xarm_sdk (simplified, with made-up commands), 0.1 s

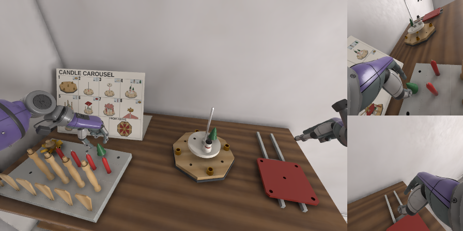R 598 -339 973, 44 39 -81, 66 -75 0, 22, tips 15 21 125, 15 73 126, 6 43 74, -10 40 66. L 536 356 887, -1 0 -100, -65 76 1, 19, tips 15 -23 124, 15 -70 125, 7 -43 74, -10 -40 66. Base. Head 9 36. Camera 177 14 1314, 80 12 -59, 15 -99 0
right.set_servo_cartesian([598.4, -339.0, 973.0, 179.8, -35.8, 41.5])
right.set_gripper_position(194)
right.move_thumb(15.0, 20.9, 124.7)
right.move_index(15.1, 72.6, 125.5)
right.move_middle(6.3, 43.0, 73.7)
right.move_ring(-10.1, 40.4, 65.7)
left.set_servo_cartesian([536.4, 356.4, 887.5, 179.5, -0.1, -139.1])
left.set_gripper_position(164)
left.move_thumb(14.9, -23.4, 124.3)
left.move_index(15.4, -70.5, 125.2)
left.move_middle(6.6, -43.4, 74.3)
left.move_ring(-9.9, -39.9, 65.6)
base.move(0.0, 0.0, 0.0)
head.move(8.9, 36.3)

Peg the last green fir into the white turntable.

right.set_servo_cartesian([598.6, -339.2, 972.8, 179.8, -35.8, 41.5])
right.move_thumb(15.1, 20.9, 124.7)
right.move_index(14.8, 72.8, 125.3)
right.move_middle(6.2, 43.1, 73.9)
right.move_ring(-10.4, 40.4, 66.1)
left.set_servo_cartesian([536.4, 356.3, 875.2, 179.8, -0.1, -139.1])
left.set_gripper_position(157)
left.move_thumb(14.9, -24.8, 124.3)
left.move_index(15.4, -69.9, 125.1)
left.move_middle(6.6, -43.5, 74.4)
left.move_ring(-10.0, -40.0, 65.3)
base.move(-0.2, -0.1, 0.0)
